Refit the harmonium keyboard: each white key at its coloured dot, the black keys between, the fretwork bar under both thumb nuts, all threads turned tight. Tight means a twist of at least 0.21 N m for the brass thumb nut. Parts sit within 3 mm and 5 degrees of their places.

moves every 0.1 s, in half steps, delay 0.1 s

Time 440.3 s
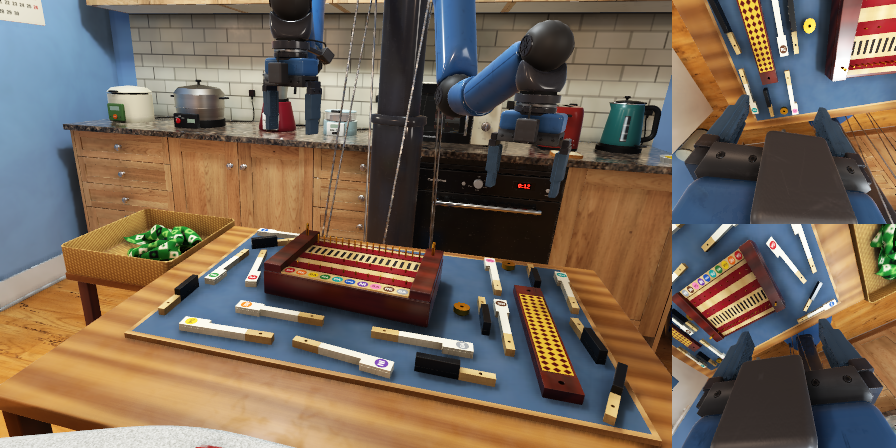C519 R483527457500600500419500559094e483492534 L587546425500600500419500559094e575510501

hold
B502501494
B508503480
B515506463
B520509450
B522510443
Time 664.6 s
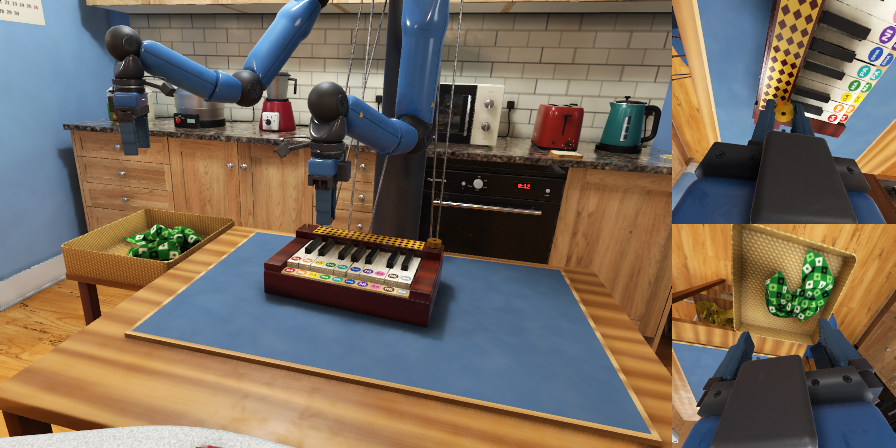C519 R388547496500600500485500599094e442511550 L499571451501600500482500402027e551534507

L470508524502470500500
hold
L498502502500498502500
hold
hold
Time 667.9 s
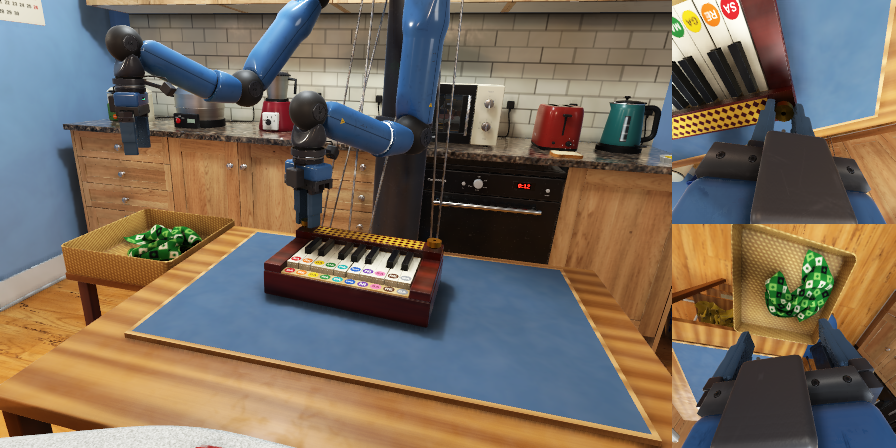C519 R388547497500600500485500599094e442511550 L491576457500600500436500577027e551534507

L496502500500614502500
L496502500500614502500
L496502500500616500500
L496502500500616500500
L496502500500614500500
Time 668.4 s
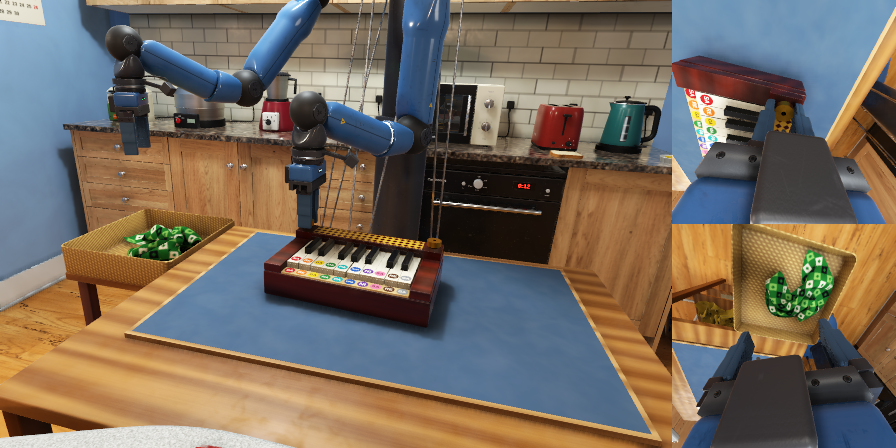C519 R388547496500600500485500599094e442511550 L491576457500600500539500592027e551534507

L496502500500614500500
L496502500500616500500
L496502502500616500500
L498502502502614500500
L498502502502606500510
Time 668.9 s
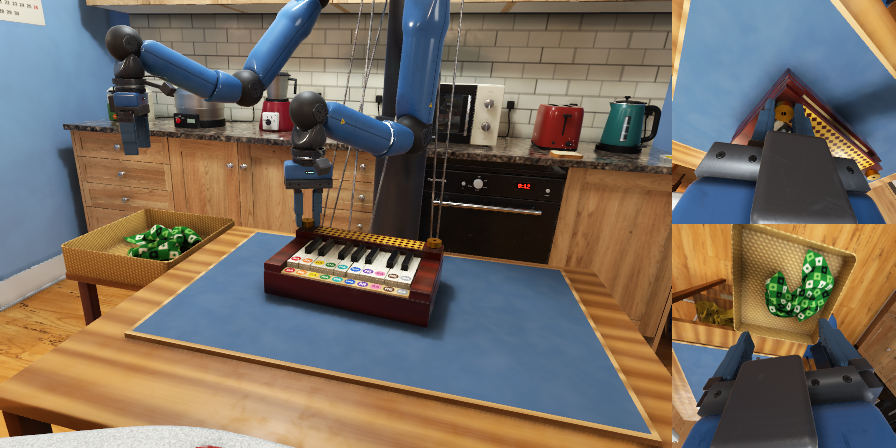C519 R388547496500600500485500599094e442511550 L491576457500600500600500508027e551534507

L498502502500566500508
L498502502500524500500
hold
L500500500500492500500
L500500500500452500500
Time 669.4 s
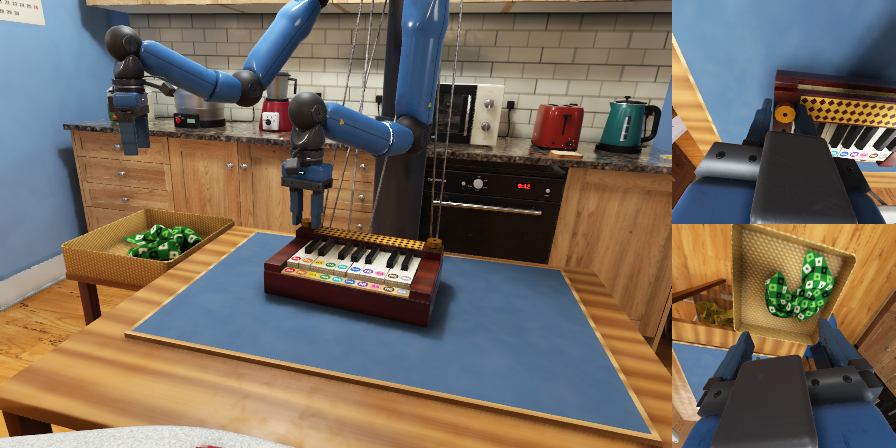C519 R388547497500600500485500599094e442511550 L491576457500600500591500458035e551534507

L500500500500410500500
L500498500500390500500
L500498500500386500500
L500500500500386500500
L502500500500388500500
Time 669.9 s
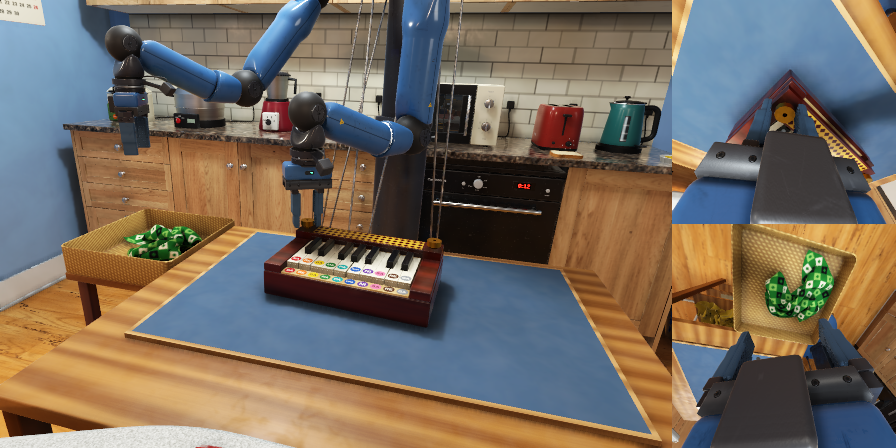C519 R388547496500600500485500599094e442511550 L491576457500600500593500536035e551534507

L502500500500388500500
L500498500500386500500
L500498500500386500500
L500500500500388500500
L500500500500388500500
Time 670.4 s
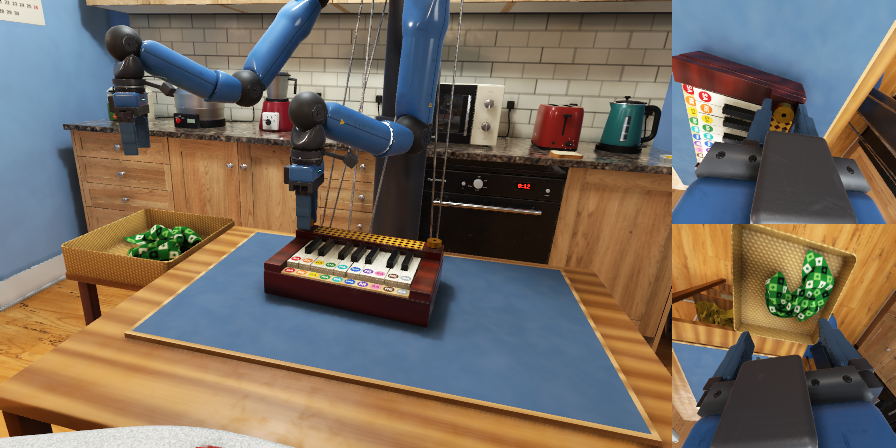C519 R388547496500600500485500599094e442511550 L491576457500600500511500599035e551534507

L500500500500388500500
L500498500500386500500
L500498500500386500500
L500500500500386500500
L500500502500388500500
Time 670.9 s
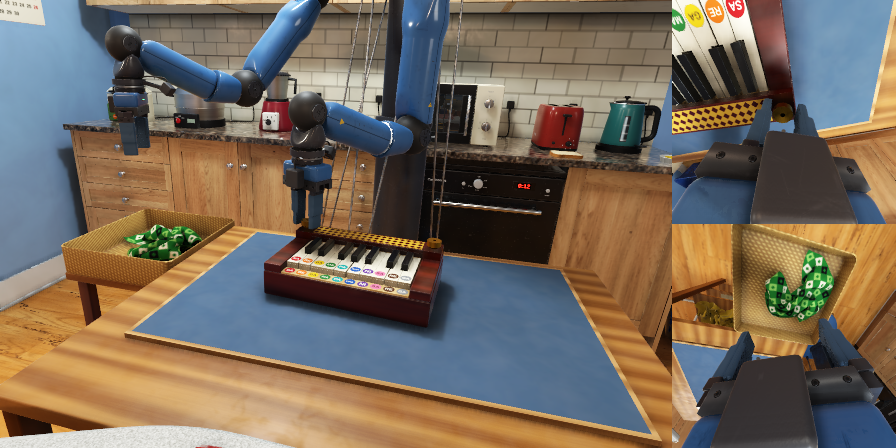C519 R388547496500600500485500599094e442511550 L491576457500600500417500556035e551534507

L500500502500388500500
L502500500500386500500
L502498500500386500500
L500498500500388500500
L500500500500388500500
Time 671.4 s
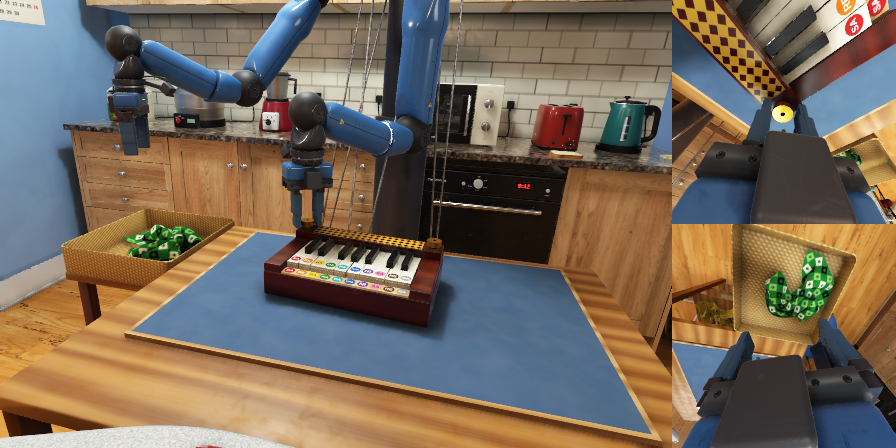C519 R388547496500600500485500599094e442511550 L491576457500600500412500452035e551534507

L500500500500388500500
L500500500500386500500
L500498500500394500483
L500498500500436500500
L500500500500478500500
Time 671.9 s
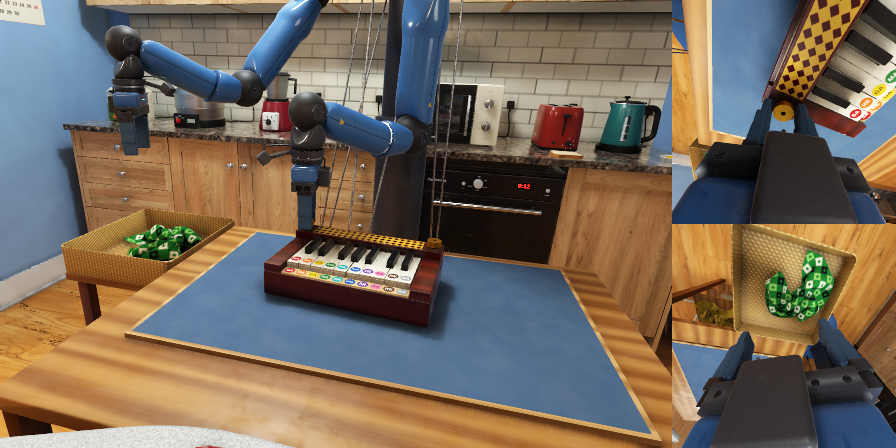C519 R388547496500600500485500599094e442511550 L491576457500600500499500400035e551534507

hold
hold
hold
L500500500498508500500
L500500500500548500500
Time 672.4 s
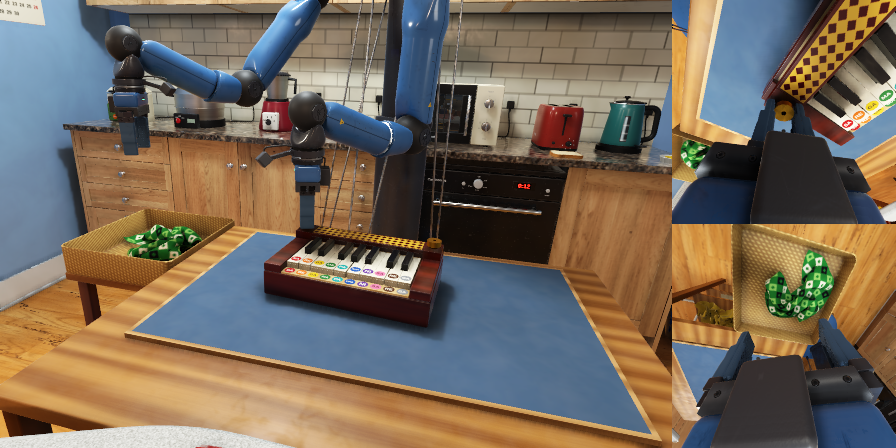C519 R388547497500600500485500599094e442511550 L491576457500600501509501400027e551534507

L500500500500592500500
L500500500500610500500
L500500500500612500500
L500500498500614500500
L500500498500614500500
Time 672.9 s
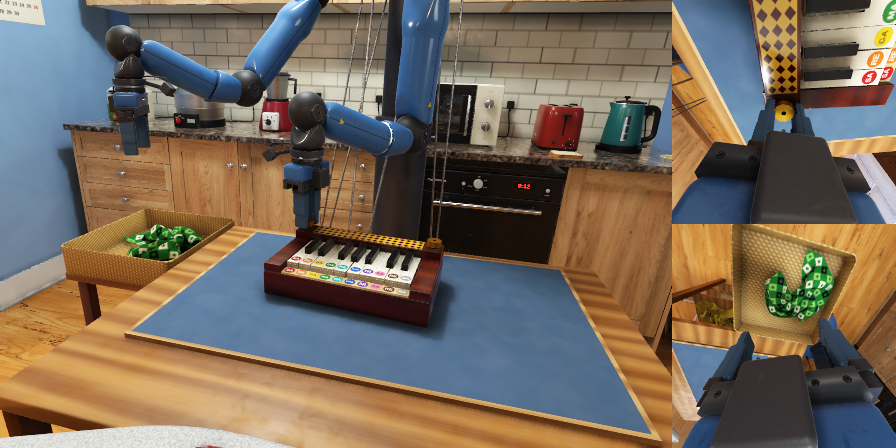C519 R388547497500600500485500599094e442511550 L491576457500600500435500424027e551534507

L500500498500612500500
L500500498500614500500
L498500496500614502500
L498500496500612500500
L498500496500612500500
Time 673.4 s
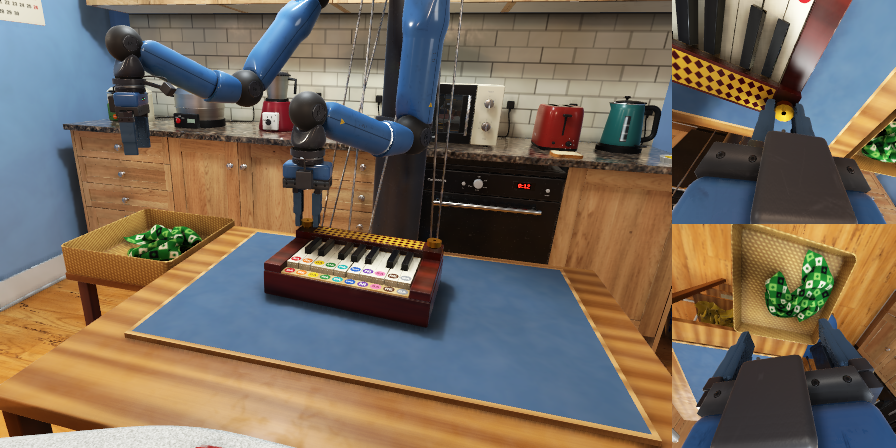C519 R388547497500600500485500599094e442511550 L491576457500600500403500523027e551534507

L496500498500614502500
L496500498500614502500
L496500498500614502500
L496500498500614502500
L494500498500612500500
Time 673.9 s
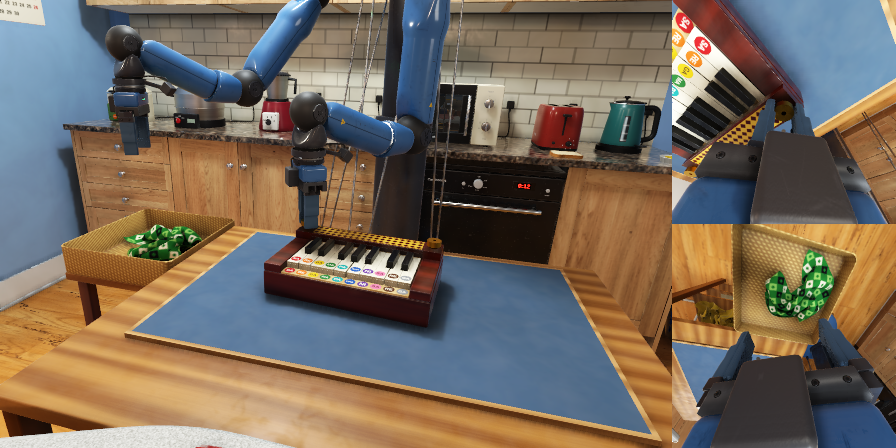C519 R388547496500600500485500599094e442511550 L492576457500600500476500597027e551534507

L494500500500614500500
L494500500500614502500
L496500500502614502500
L496500502502612502500
L496500502500612500500
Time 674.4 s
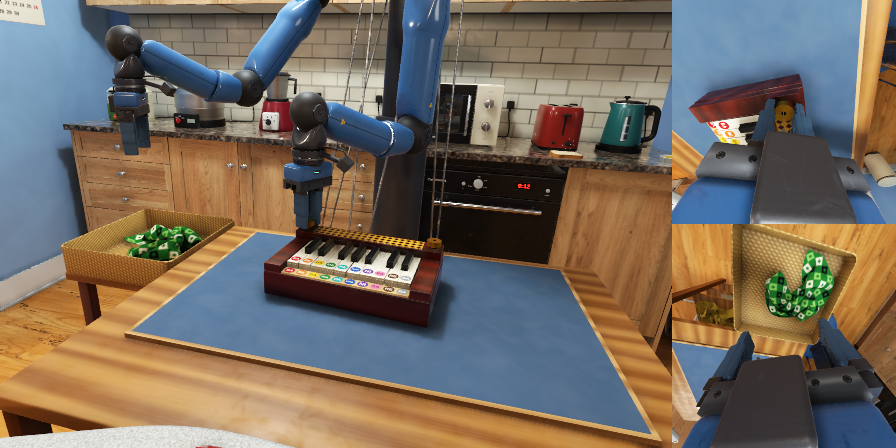C519 R388547496500600500485500599094e442511550 L491576457500600500575500566027e551534507

L496500502500614500500
L496500502502614500500
L498500504502606500510
L498500502500564502507
L498500502500522500500
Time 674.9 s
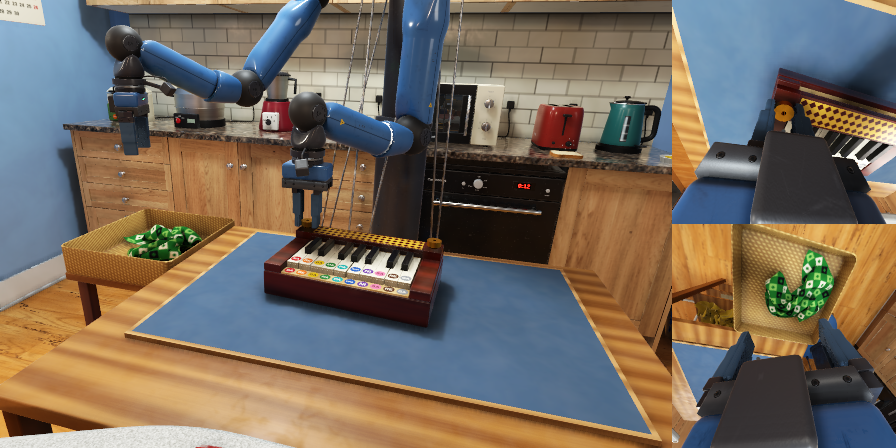C519 R388547496500600500485500599094e442511550 L491576457500600500594500467027e551534507

hold
hold
hold
hold
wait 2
L500500502500452502500
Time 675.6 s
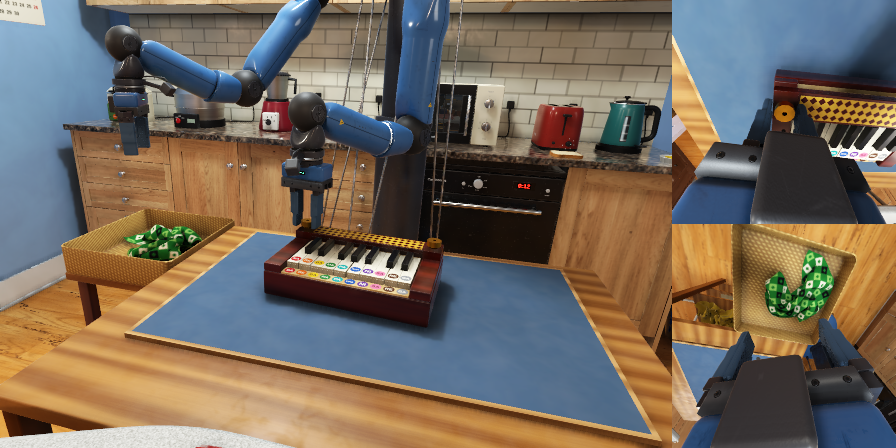C519 R388547496500600500485500599094e442511550 L491576457500600500591500458034e551534507

L500500502500404502500
L500498500500388500500
L500498500500388500500
L500500500500388500500
L502500500500386500500
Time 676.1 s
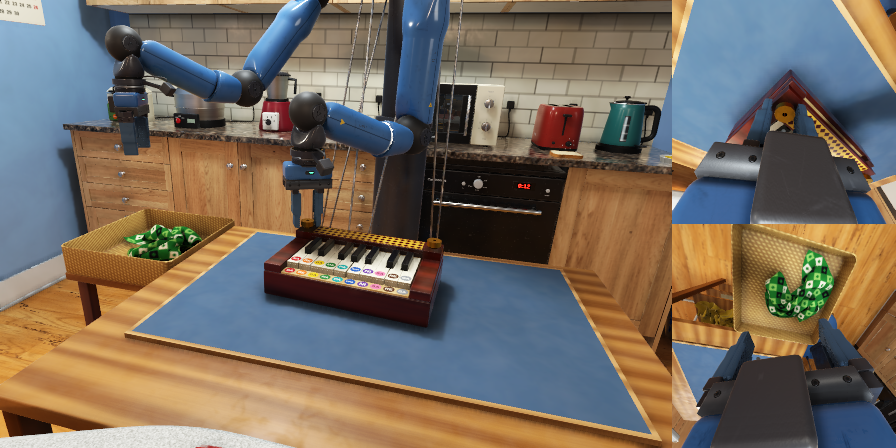C519 R388547496500600500485500599094e442511550 L491576457500600500593501536034e551534507

L500500500500386500500
L500500500500388500500
L500500500500388500500
L500500500500386500500
L500498500500386500500
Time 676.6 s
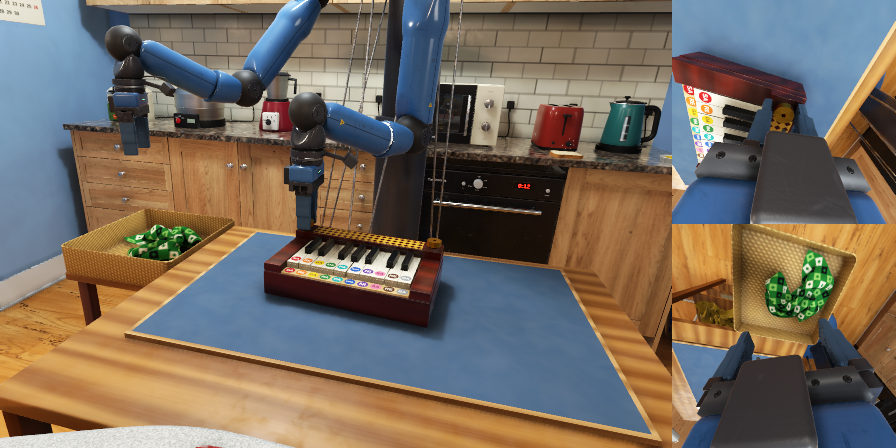C519 R388547496500600500485500599094e442511550 L491576457500600499512501599034e551534507

L502498500500388500500
L500500500500388500500
L500500502500386500500
L500500502500386502500
L502500500500388502500
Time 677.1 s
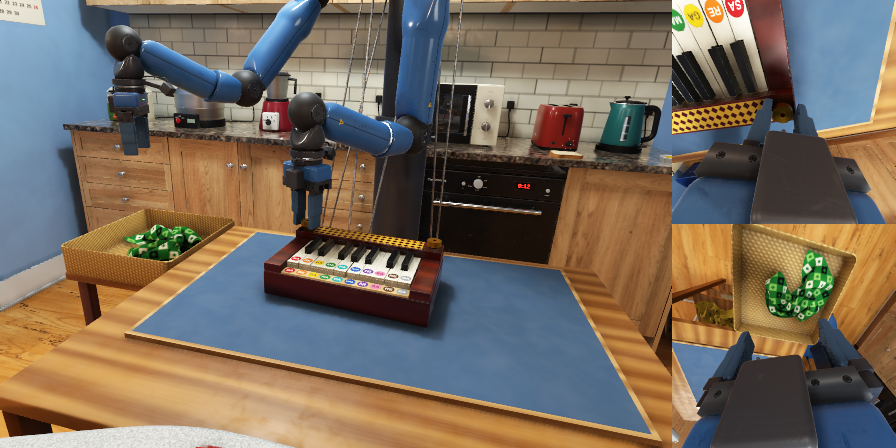C519 R388547496500600500485500599094e442511550 L491576457501600500417501556034e551534507

L502498500500388500500
L500498500500386500500
L498500500500386500500
L500500500500388500500
L500500500500388500500
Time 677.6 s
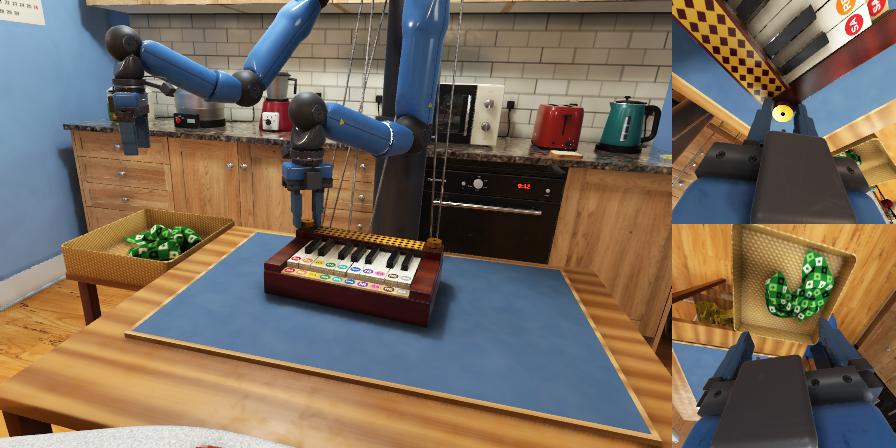C519 R388547496500600500485500599094e442511550 L491576457500600500412500452034e551534507

L500500500500386500500
L500500500500386500500
L500498500500396500484
L500498500500436500500
L500500500500478500500
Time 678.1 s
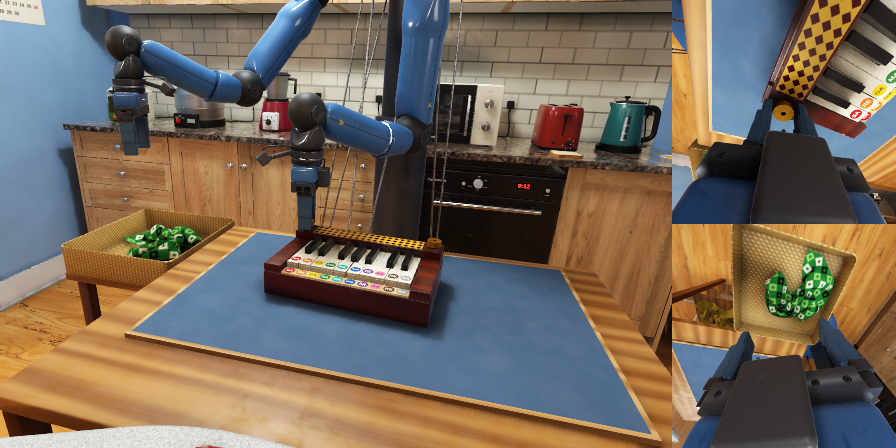C519 R388547496500600500485500599094e442511550 L491576457500600500499500400034e551534507

hold
hold
hold
L502500500500508500500
L502500500500548500500
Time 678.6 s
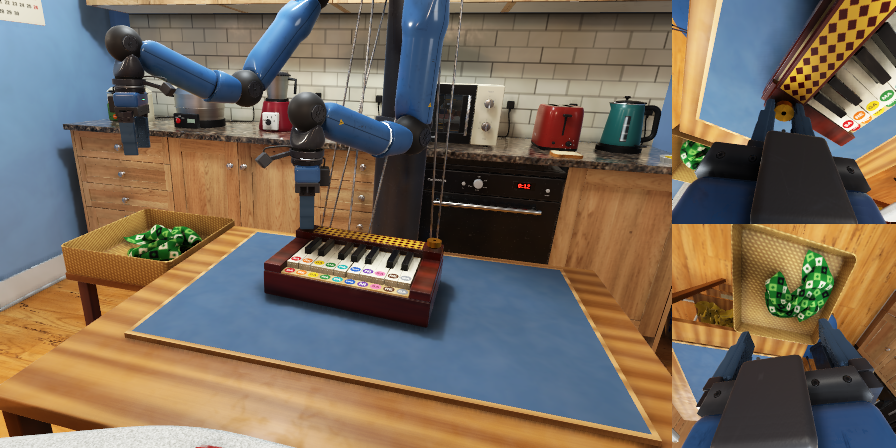C519 R388547497500600500485500599094e442511550 L491576457500600501509501400027e551534507

L502500500500592500500
L502500500500610502500
L500500500500614502500
L500500498500614500500
L500500498498612500500
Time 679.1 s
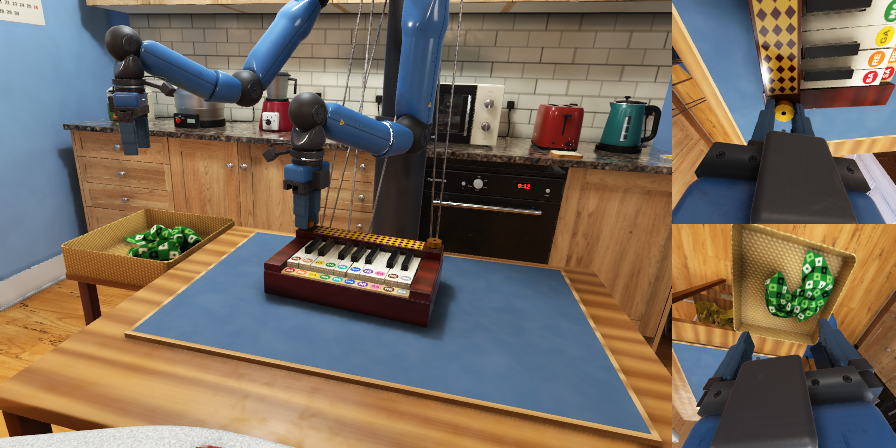C519 R388547497500600500485500599094e442511550 L491576457500600501435501424027e551534507

L500500498498612500500
L500500496500614500500
L498500496500614500500
L498500496500614500500
L498500496500614502500
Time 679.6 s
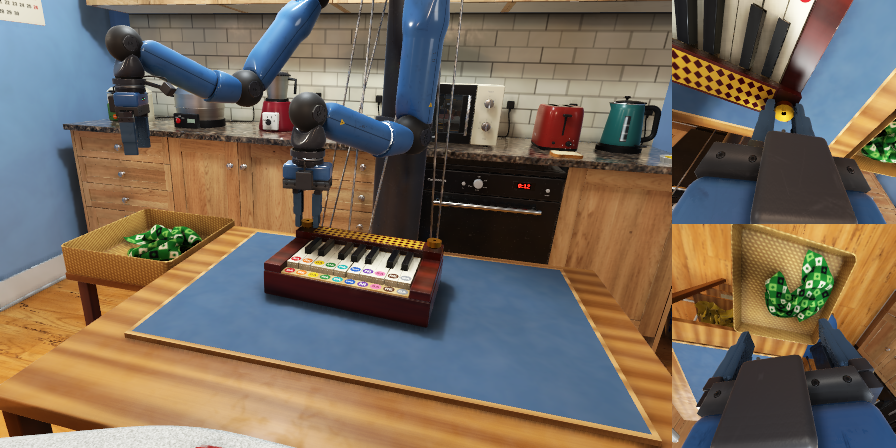C519 R388547497500600500485500599094e442511550 L491576457501600500403500523027e551534507

L496500496500612502500
L496500498500612502500
L496500498500614502500
L494500498500614502500
L494500498500614502500
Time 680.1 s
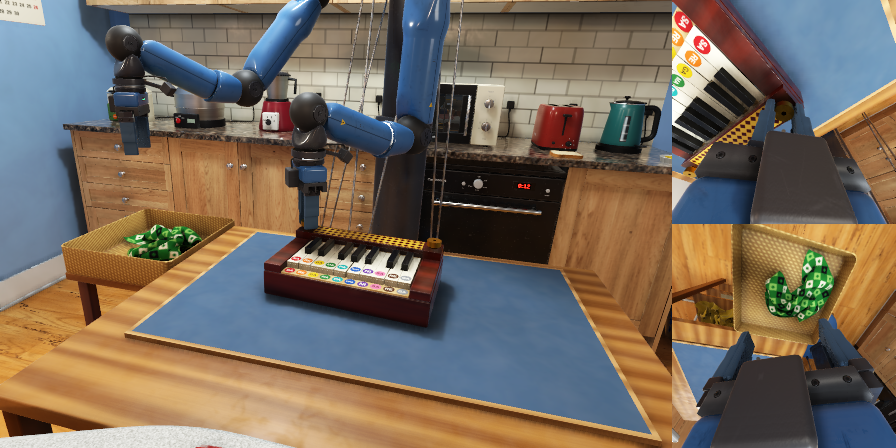C519 R388547496500600500485500599094e442511550 L492576457500600500475500597027e551534507

L494500500500614502500
L494500500500612502500
L494500502500612502500
L496500502500614500500
L496500502500614500500
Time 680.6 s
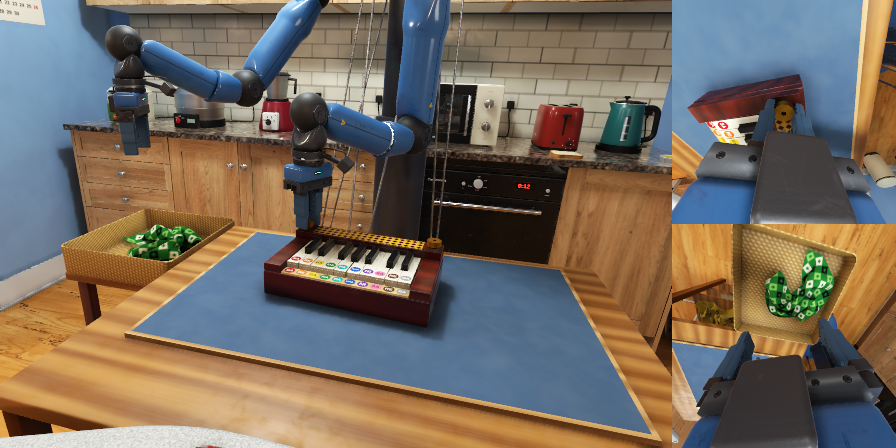C519 R388547496500600500485500599094e442511550 L491577457500600500574500567027e551534507

L496500502502614500500
L496500504502614500500
L498500504500606500510
L498500504500566500507
hold
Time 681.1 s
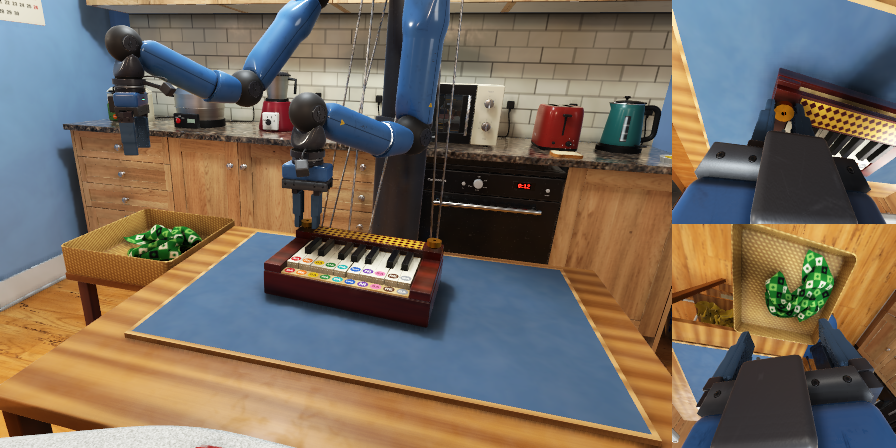C519 R388547496500600500485500599094e442511550 L491577456500600500594500467027e551534507

hold
L498500504502500500500
hold
L500500500500492500500
L502500498500452500500
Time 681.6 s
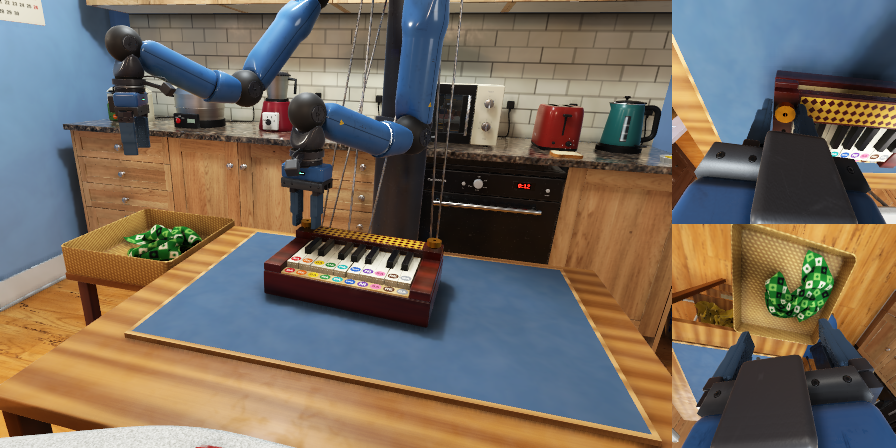C519 R388547497500600500485500599094e442511550 L491577457500600500591500458034e551534507

L502500500500408500500
L500498500500390500500
L500498500500388500500
L500500500500386500500
L500500500500386500500
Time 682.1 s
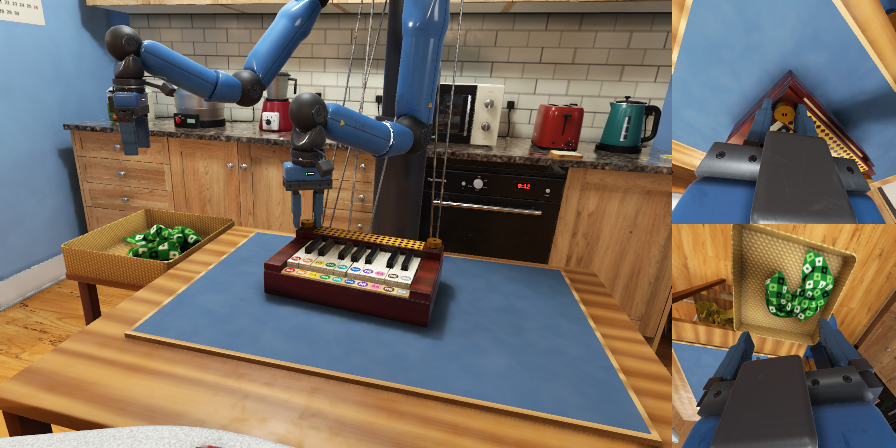C519 R388547496500600500485500599094e442511550 L491577457500600500593500536034e551534507

L500500500500388500500
L500500500500388500500
L500500502500386500500
L500500502500386498500
L502498500500388500500
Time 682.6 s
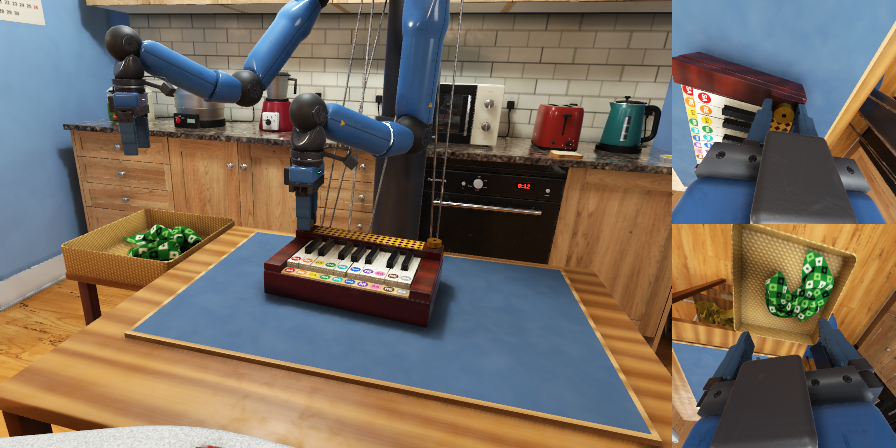C519 R388547496500600500485500599094e442511550 L491577457499600500511500599034e551534507

L500498500500388500500
L500500500500386500500
L500500500500386500500
L500500500500386500500
L500500500500388500500
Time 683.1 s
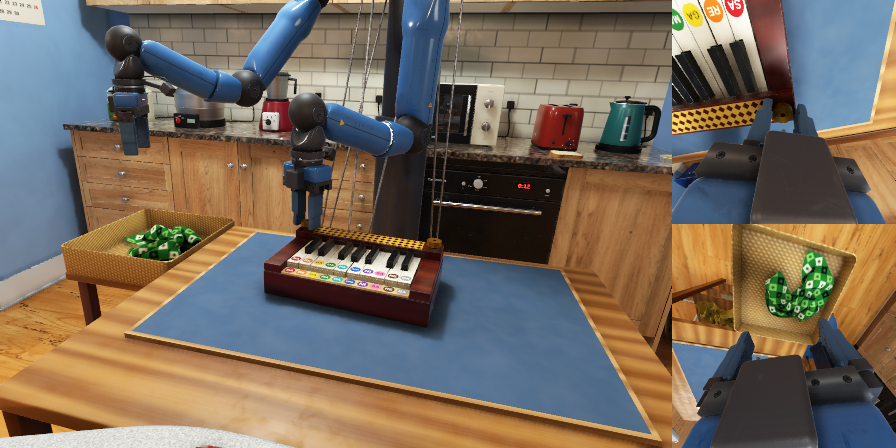C519 R388547496500600500485500599094e442511550 L491577457500600500417500556034e551534507

L500498500500388500500
L500498500500386500500
L500500500500386500500
L502500500500388500500
L500500500500388500500
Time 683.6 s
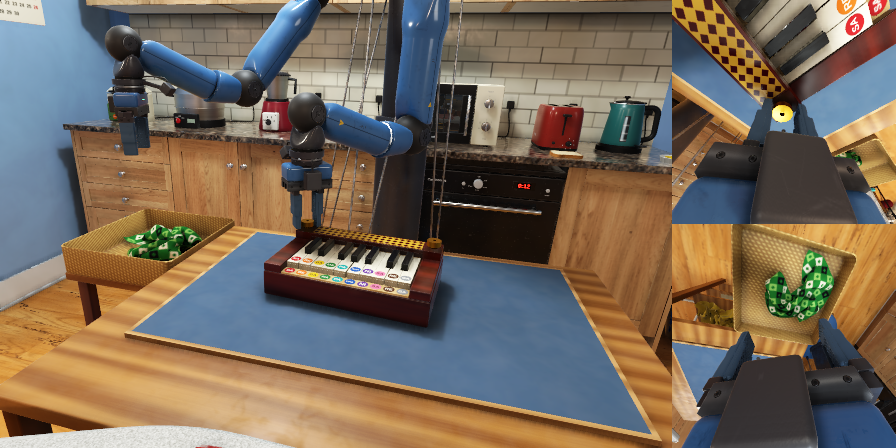C519 R388547496500600500485500599094e442511550 L491577457501600500412501452034e551534507

L500500502500386500500
L500498500498388500500
L500498500498396500484
L500500500500436500500
L500500500500478500500
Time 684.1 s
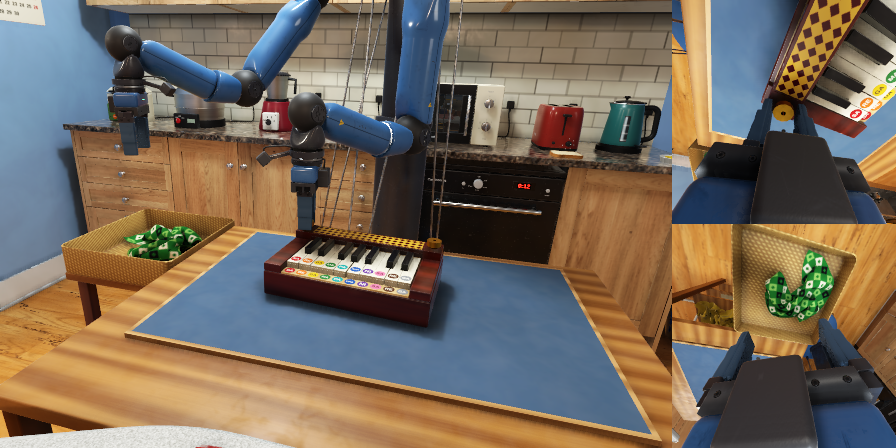C519 R388547496500600500485500599094e442511550 L491577457500600500499500400034e551534507

hold
hold
hold
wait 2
L500500500500548500500
L500500500500596500500
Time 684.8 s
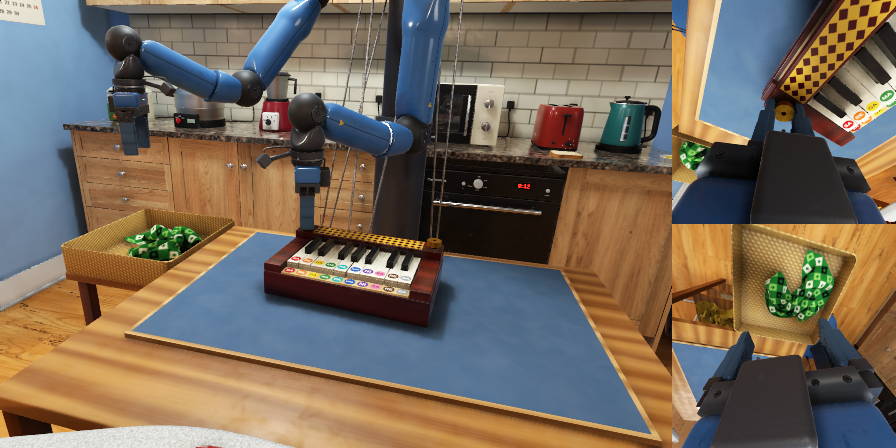C519 R388547497500600500485500599094e442511550 L491577457500600500504500400027e551534507

L500500500500612500500
L500500500500614500500
L500500498500614500500
L500500498500612500500
L500500498500614500500
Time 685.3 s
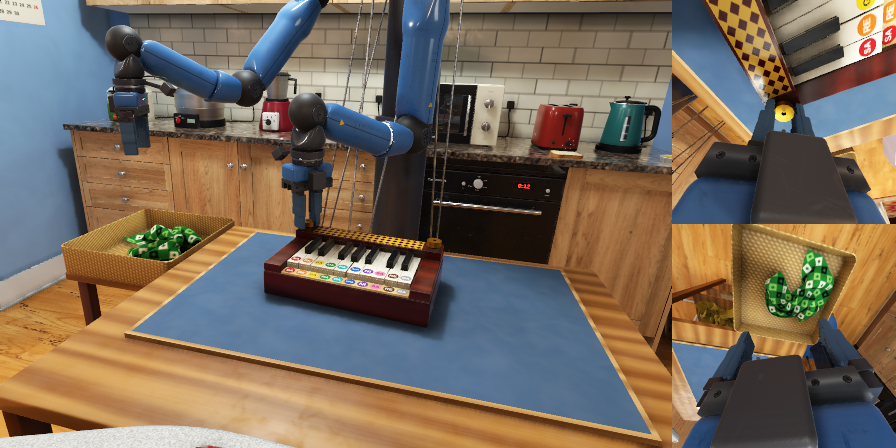C519 R388547497500600500485500599094e442511550 L491577457500600500414500449027e551534507

L500500498502614500500
L498500498500612500500
L498500496500612500500
L498500496500614500500
L496500498500614500500
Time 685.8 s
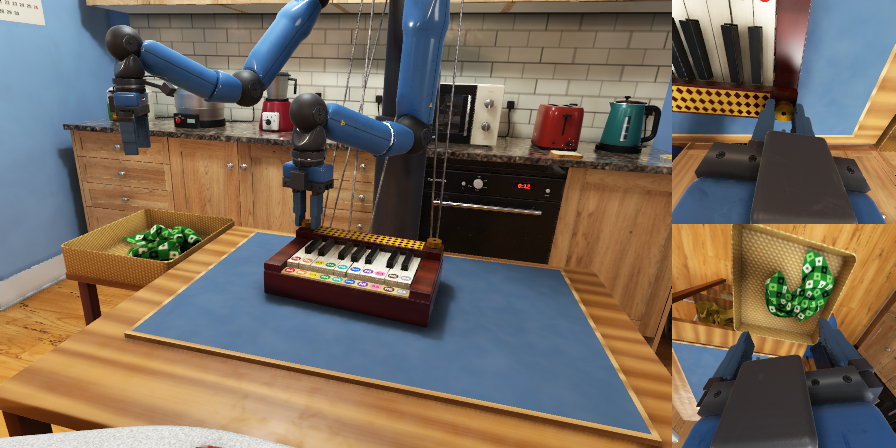C519 R388547497500600500485500599094e442511550 L491577457500600500415500553027e551534507

L496500498500614500500
L496500498500614502500
L496500498500612502500
L494500498500612502500
L494500500500614502500
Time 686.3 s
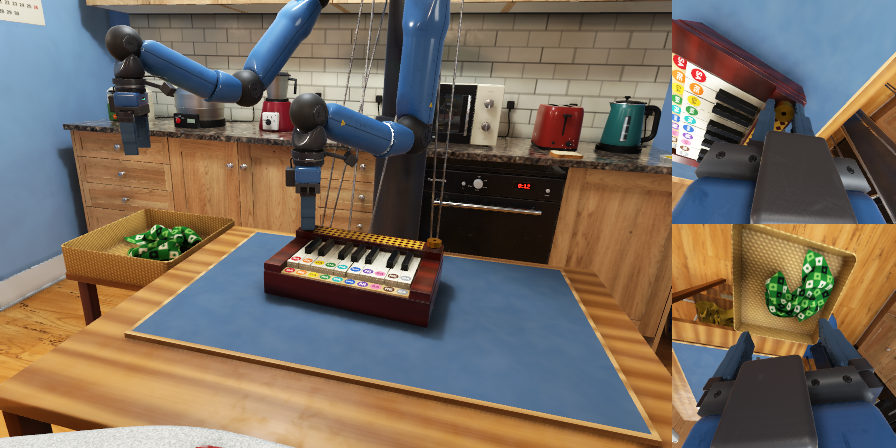C519 R388547496500600500485500599094e442511550 L492577457500600500507500600027e551534507

L494500500500614502500
L496500502500614500500
L496500502500614500500
L496500502502614500500
L496500502502614500500
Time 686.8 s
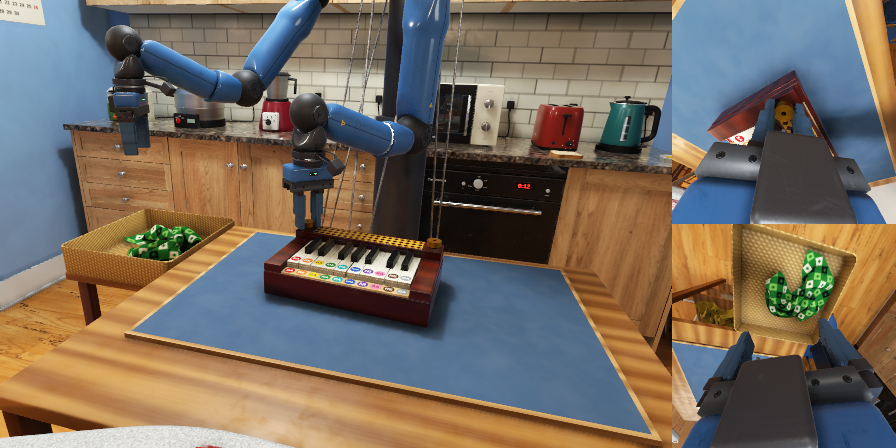C519 R388547496500600500485500599094e442511550 L491577456500600499592500539027e551534507

L496500502502614500500
L498500504500604500510
L498500504500564500507
L498500504502522500500
hold
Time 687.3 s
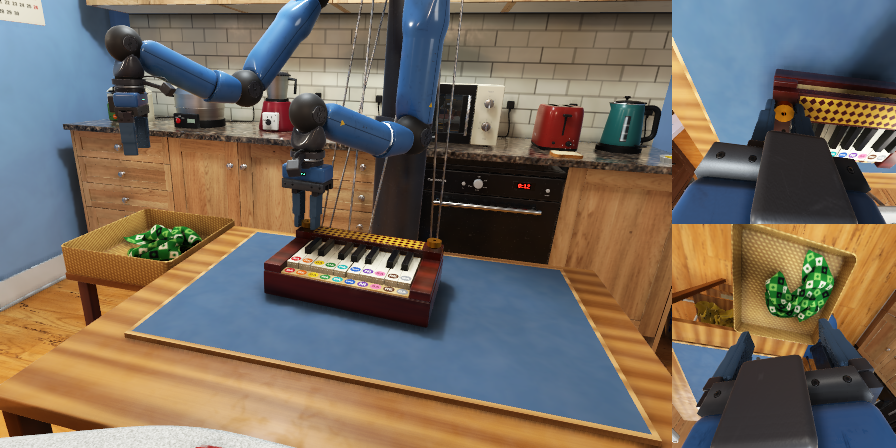C519 R388547496500600500485500599094e442511550 L491577457500600500591500458031e551534507

L500500502500492500500
L500500500500452500500
L502500500500410500500
L502500500500392500500
L500498500500388500500
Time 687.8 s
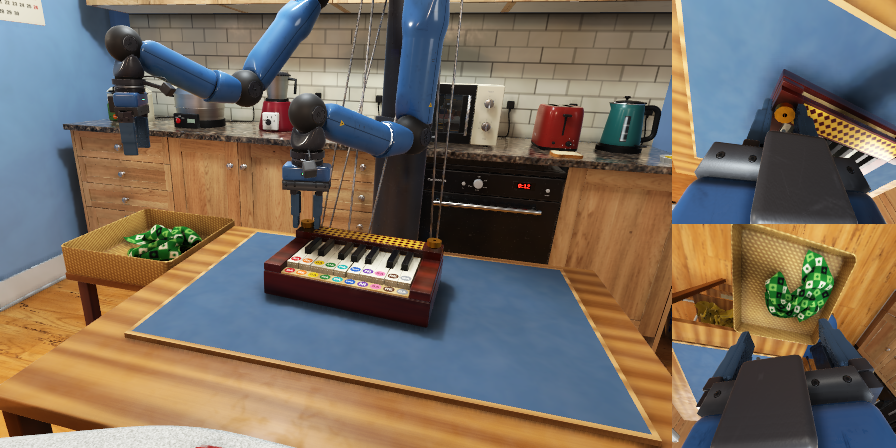C519 R388547497500600500485500599094e442511550 L491577457500600500600500503034e551534507

L500498500500388500500
L500500500500390500500
L500500500500390500500
L500500500500390500500
L500500500500388500500
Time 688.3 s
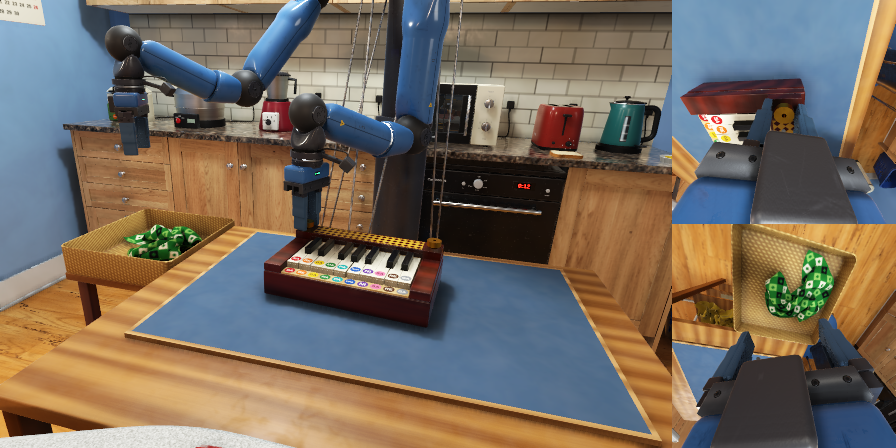C519 R388547497500600500485500599094e442511550 L491577457500600500545500589034e551534507

L502500500500388500500
L502498500500390500500
L500498500500390500500
L500500500500388500500
L500500502500388500500
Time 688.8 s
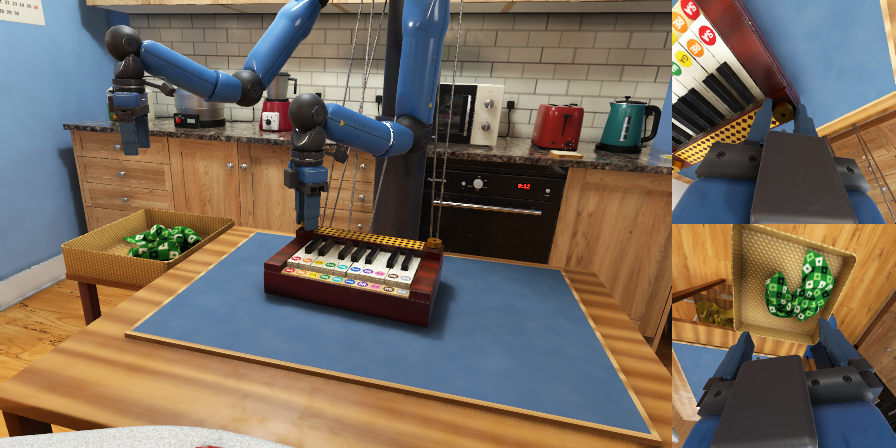C519 R388547496500600500485500599094e442511550 L491577457500600500443500582034e551534507

L500500500500390500500
L500500500500390500500
L500500500500390500500
L500498500500388500500
L500498500500388500500
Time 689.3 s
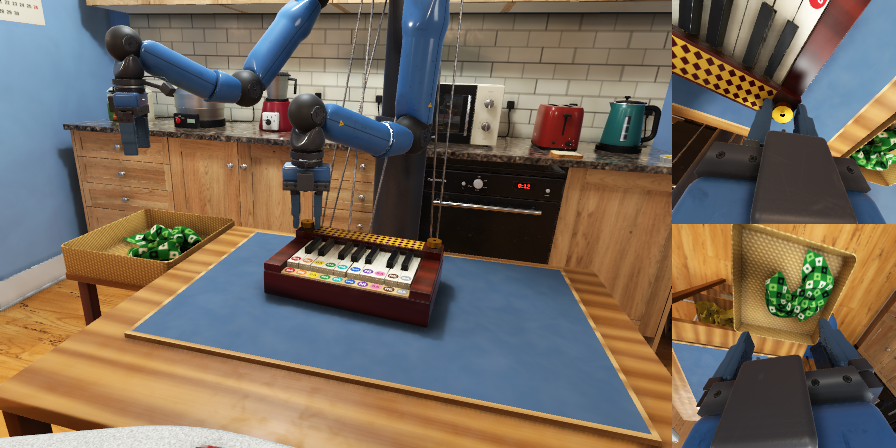C519 R388547496500600500485500599094e442511550 L491577457501600500400501490034e551534507

L500500500500388502500
L500500500500390500500
L500498500500398500466
L500498500498436500500
L500500502500478500500
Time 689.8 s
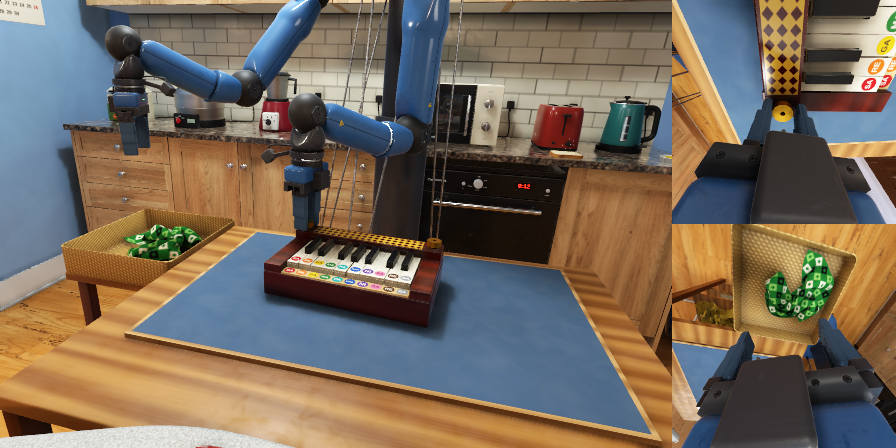C519 R388547496500600500485500599094e442511550 L491577457500600500454500411034e551534507

hold
hold
hold
L500500500500508500500
L500500500500544500500
L500500500500584500500
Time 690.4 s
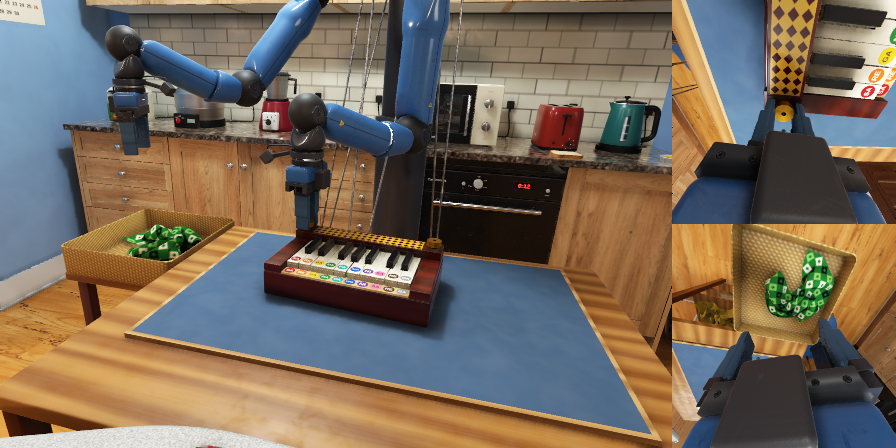C519 R388547496500600500485500599094e442511550 L491577457500600500456501410027e551534507

L500500498500600500500
L500500498500602500500
L500500498500602500500
L498500498500604500500
L498500498500604500500
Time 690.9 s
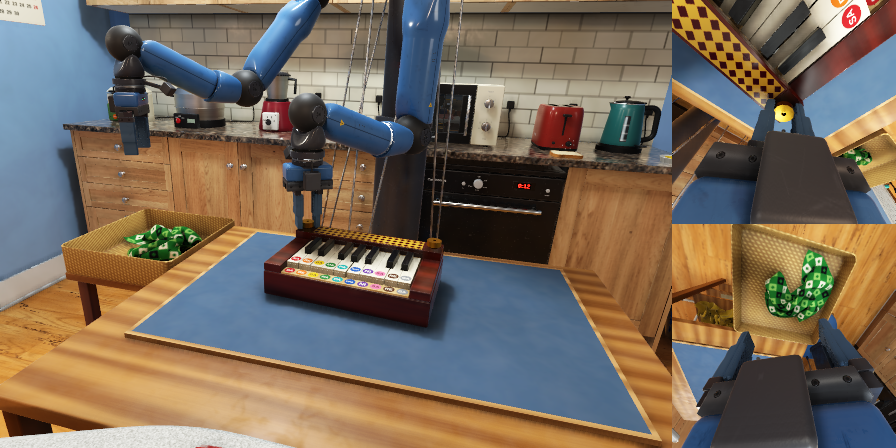C519 R388547497500600500485500599094e442511550 L491577457501600500402501479027e551534507

L498500498500602500500
L498500498500604500500
L498500498500604500500
L496500498500602500500
L496500498500604500500
